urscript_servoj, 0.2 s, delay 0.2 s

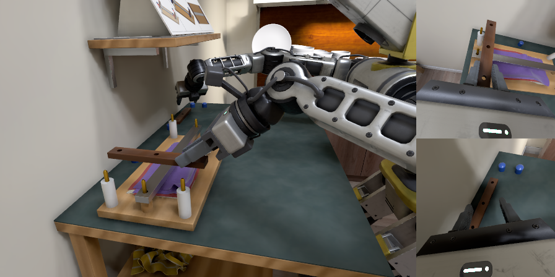R joints 98 13 -101 54 53 -92 -85, 665 -231 77, 43 -61 -66, -82 -57 1, 60. L joints 146 88 -131 127 67 -59 -137, 473 350 136, 80 -4 -60, -4 -100 0, 27. Torso joints 255. Base. Camera 335 738 342, 23 -89 -39, -97 -23 -3
servoj([1.7063, 0.2323, -1.7563, 0.9410, 0.9269, -1.6045, -1.4872]) # right
rq_move(117) # right
servoj([2.5449, 1.5375, -2.2827, 2.2093, 1.1630, -1.0258, -2.3892]) # left
rq_move(193) # left
set_torso([0.255])
set_base([0.000, 0.000, 0.0000])

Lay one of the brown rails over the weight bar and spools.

servoj([1.6616, 0.1159, -1.7661, 0.7273, 0.8967, -1.5237, -1.5422]) # right
servoj([2.5161, 1.5312, -2.2877, 2.1510, 1.1526, -0.9942, -2.4083]) # left
rq_move(255) # left
